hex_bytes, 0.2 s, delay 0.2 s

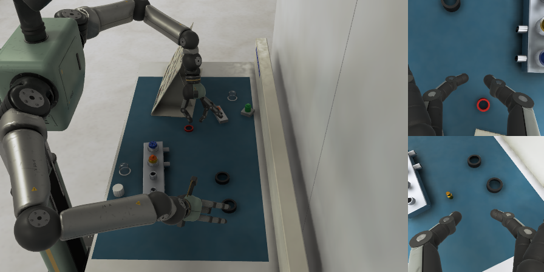R -39 1054 867, 26 71 66, 93 -1 -36, 46, tips 0 -32 144, 23 102 129, 0 31 146, -23 102 129. L -48 1063 1322, 5 91 -42, -100 2 -6, 24, tips 0 22 145, 23 -101 131, 0 -20 147, -23 -102 129. Base. Camera 2095, -1 66 75, 100 1 0

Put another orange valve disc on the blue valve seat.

800800800800800800A228008008008008008008008008008008008006266BF7777E370D834CF9800800800800800800800800800800800800800800800
